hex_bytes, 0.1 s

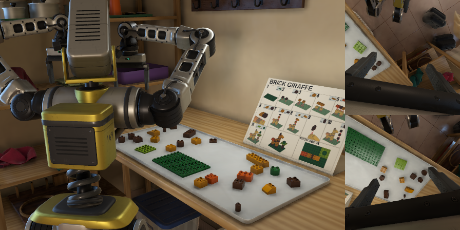R -164 265 1362, 0 100 0, -98 0 19, 110. L -400 230 1340, 0 100 0, -98 0 19, 110. Base. Camera 549, -1 27 96, 100 3 0

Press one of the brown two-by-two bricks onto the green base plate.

800800800800800800000800800800800800800000801800743
